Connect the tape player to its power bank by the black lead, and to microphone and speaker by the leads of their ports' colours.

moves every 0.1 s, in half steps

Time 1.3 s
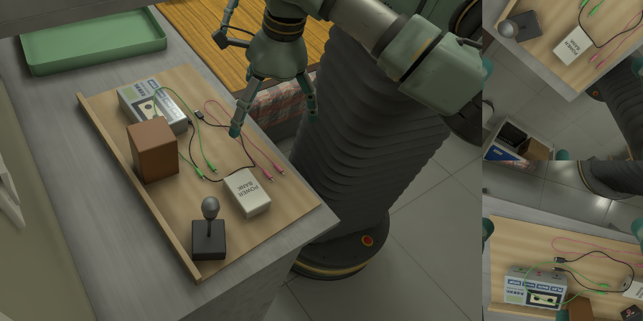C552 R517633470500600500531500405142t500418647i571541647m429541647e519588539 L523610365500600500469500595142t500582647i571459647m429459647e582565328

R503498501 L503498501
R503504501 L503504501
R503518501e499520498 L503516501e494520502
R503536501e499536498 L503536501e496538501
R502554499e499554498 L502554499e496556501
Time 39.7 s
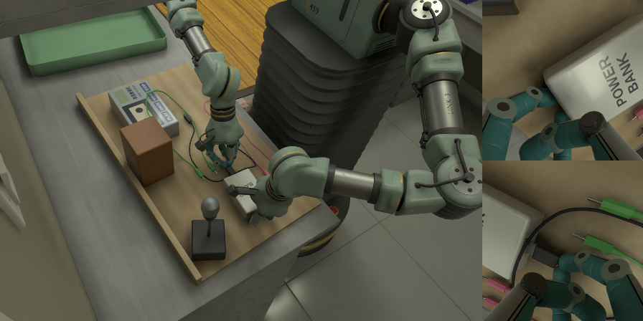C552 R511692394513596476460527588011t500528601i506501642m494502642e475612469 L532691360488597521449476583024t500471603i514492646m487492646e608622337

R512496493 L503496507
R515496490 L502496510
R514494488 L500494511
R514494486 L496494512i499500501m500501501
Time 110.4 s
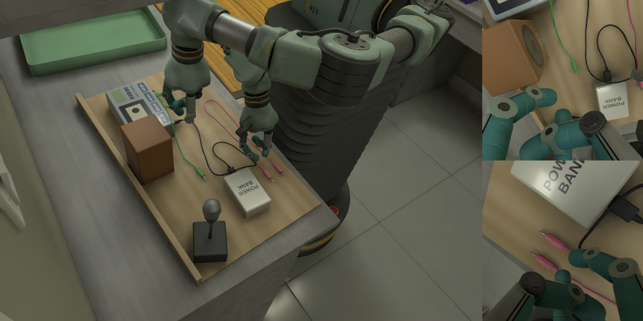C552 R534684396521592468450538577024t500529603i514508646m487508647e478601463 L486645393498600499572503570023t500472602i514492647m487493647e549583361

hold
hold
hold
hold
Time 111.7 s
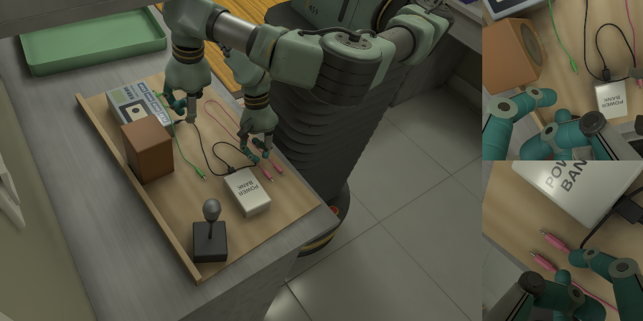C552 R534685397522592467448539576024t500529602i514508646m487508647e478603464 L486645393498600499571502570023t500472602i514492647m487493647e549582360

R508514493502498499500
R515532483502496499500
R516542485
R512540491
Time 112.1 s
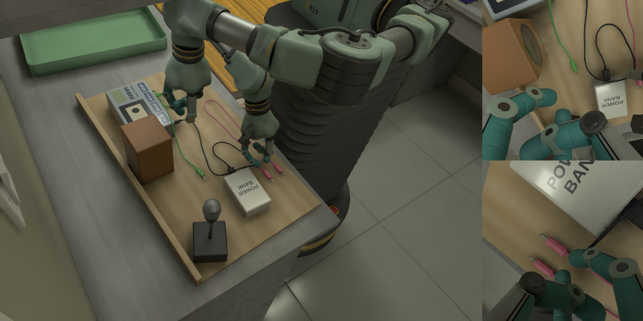C552 R535688395522592468447539576024t500529602i514508646m487508647e480606461 L486645393498600499572502570023t500472602i514492647m487493647e549582360

R504530499
R503522501
hold
hold
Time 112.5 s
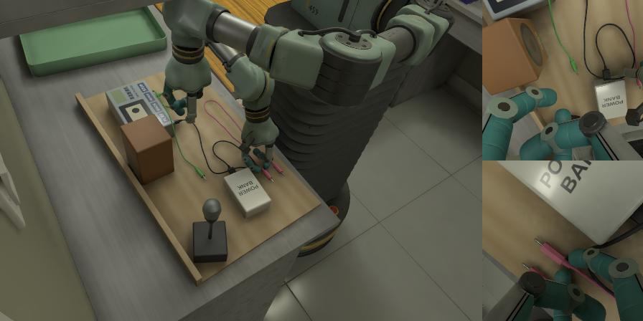C552 R536693394522592469447539575024t500529603i514508646m487508647e481609461 L486645393498600499572502570023t500472602i514492647m487493647e549582360

hold
Ri491495499
Ri482490489m508495499
Rm519489488
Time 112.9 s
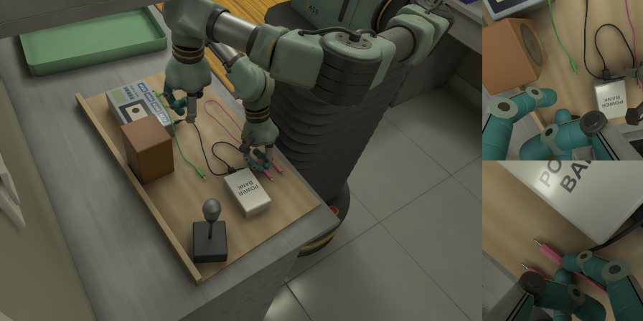C552 R536693394522592469447539575015t500529602i505502643m489506646e481609461 L486645393498600499571502570023t500472602i514492647m487493647e549582360

Ri488493491
Ri485494487
Ri488498493
Ri491500495
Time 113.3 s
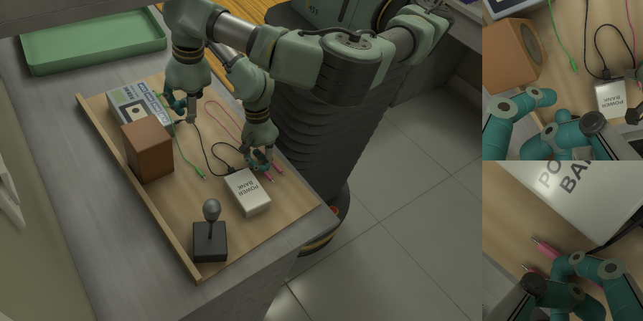C552 R536693394522592469447539575011t500529602i503496638m493500642e481610461 L486645393498600499572502570023t500472602i514492647m487493647e549582360

Ri492501497
hold
hold
Ri505509507m496507503
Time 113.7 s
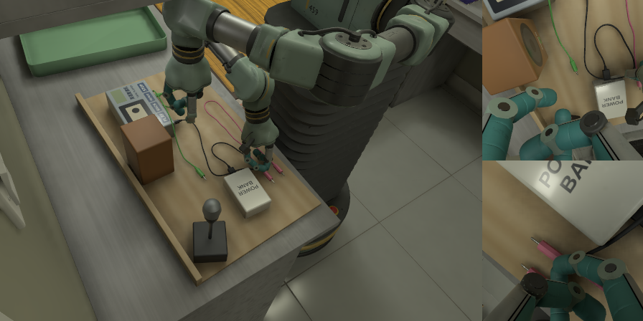C552 R536693394522592469447539575011t500529603i503496639m493500642e481610461 L486645393498600499572502570023t500472602i514492647m487493647e549582360

Rt500500499i510511508m494508504
hold
Ri516515508m496503502
Ri517517508
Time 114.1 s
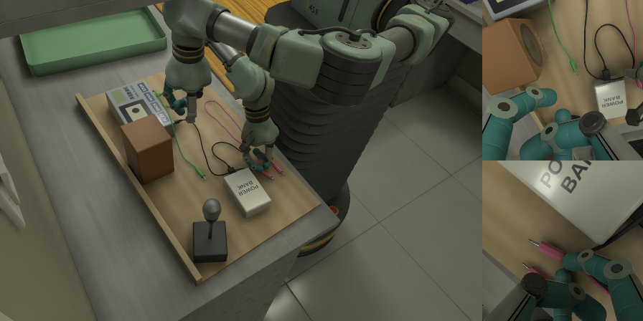C552 R536693394522592468447539575022t500529602i512507646m488507646e481609461 L486645393498600499571502570023t500472602i514492647m487493647e549582360

Ri518518507
Rt500500501i511510504
Ri510507503
Ri509504503
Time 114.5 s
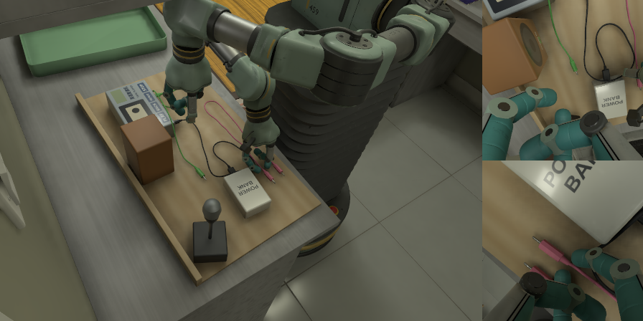C552 R536692394523592468447539575025t500529602i515511647m487508646e481609461 L487645393498600499571502570023t500472602i514492647m487493647e549582360

R497504503500500500500i507501503
Ri506499503
Ri504497503
Ri504497502
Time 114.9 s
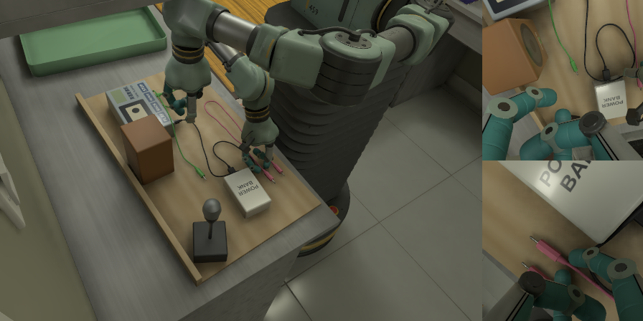C552 R536693394522592468447539575024t500529602i514508647m487508646e481609461 L486645393498600499572502570023t500472602i514492647m487493647e549582360

Ri504497502
R502500499i504498501
R502490499i503501501
R501476502i502503500
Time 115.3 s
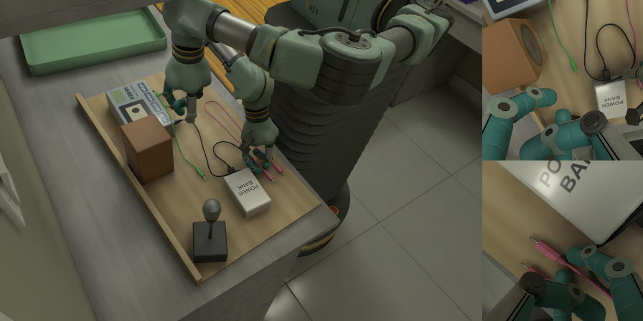C552 R536693394522592469447539575024t500529603i515506648m487508646e481609461 L486645393498600499572502570023t500472602i514492647m487493647e549582360

R496454510i500505499
R489440520i498502499
R489450522
R493468516
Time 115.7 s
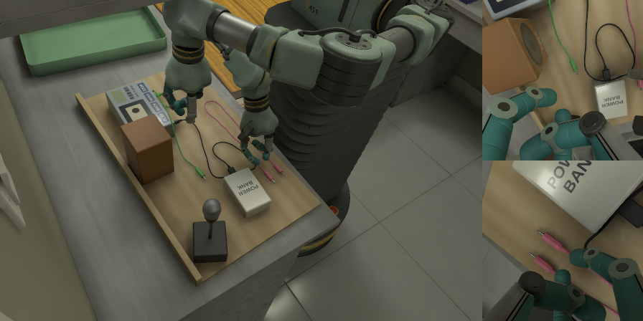C552 R534685396522592468447539575024t500529602i514508647m487508646e479604463 L487645393498600499572502570023t500472602i514492647m487493647e549582360

Ri499499500
hold
hold
hold
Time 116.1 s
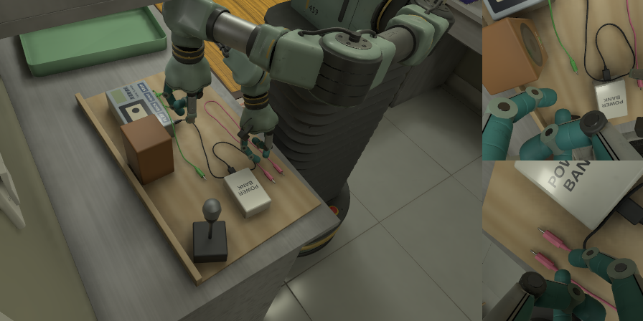C552 R534684396523592468447539575023t500529603i513508647m487508646e478603464 L486645393498600499571502570023t500472602i514492647m487493647e549582360

R511518489498498501500
R520536479498496501500
R522546478
R514542486
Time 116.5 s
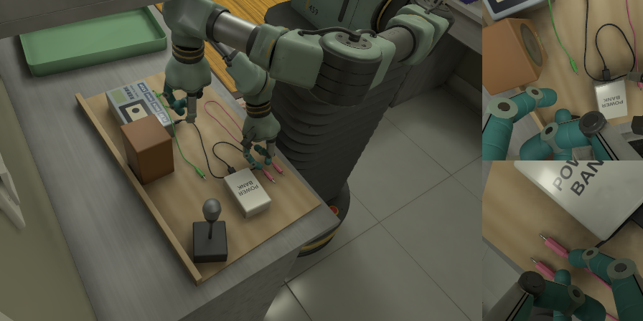C552 R536689394523592468446539574023t500529602i513508647m487508646e480606461 L486645393498600499572502570023t500472602i514492647m487493647e549582360

R507532495
R503522501e505512496
R501512502e502506499
hold
